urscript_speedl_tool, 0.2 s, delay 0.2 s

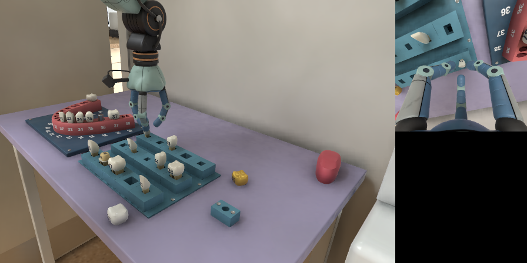R -118 268 664, 0 100 0, 7 0 100, 26, tips 0 -21 147, 18 10 147, -19 11 147. Base. Camera 335, 1 40 92, 100 -4 0

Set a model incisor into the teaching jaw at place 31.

speedl(in_tool([-0.002, 0.001, 0.016, 0.00, 0.00, 0.00]), a=5)
rq_move(208)
set_thumb([0.000, 0.000, 0.000])
set_index([0.000, 0.000, 0.000])
set_middle([0.000, 0.000, 0.000])
set_base([0.000, 0.000, 0.00])
